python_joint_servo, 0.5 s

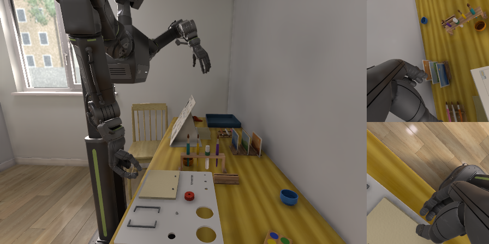R joints -35 112 -52 129 148 29 133, 209 -441 128, 80 -1 -59, -59 1 -80, 13, tips 12 27 104, 19 52 105, 5 53 106, -8 35 50, -18 33 46. L joints 133 37 -113 128 -84 68 -155, 402 101 440, 6 47 -88, -56 74 36, 81, tips 13 10 103, 18 -89 104, 3 -90 105, -11 -90 102, -24 -88 86. Torso joints 847. Base. Camera 379 -916 406, -6 97 -25, 100 6 0
right.servo_j([-0.603, 1.953, -0.915, 2.253, 2.575, 0.509, 2.324])
right.gripper.move(0.013)
right.move_thumb(0.012, 0.027, 0.104)
right.move_index(0.019, 0.052, 0.105)
right.move_middle(0.005, 0.053, 0.106)
right.move_ring(-0.008, 0.035, 0.050)
right.move_little(-0.018, 0.033, 0.046)
left.servo_j([2.313, 0.648, -1.967, 2.230, -1.461, 1.192, -2.707])
left.gripper.move(0.081)
left.move_thumb(0.013, 0.010, 0.103)
left.move_index(0.018, -0.089, 0.104)
left.move_middle(0.003, -0.090, 0.105)
left.move_ring(-0.011, -0.090, 0.102)
left.move_little(-0.024, -0.088, 0.086)
torso.move(0.847)
base.move(0.000, 0.000, 0.000)

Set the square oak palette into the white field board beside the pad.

right.servo_j([-0.540, 2.016, -0.996, 2.305, 2.516, 0.514, 2.388])
right.move_index(0.020, 0.052, 0.106)
right.move_middle(0.005, 0.053, 0.105)
right.move_ring(-0.008, 0.035, 0.054)
right.move_little(-0.018, 0.033, 0.048)
left.servo_j([2.313, 0.647, -1.966, 2.230, -1.461, 1.192, -2.707])
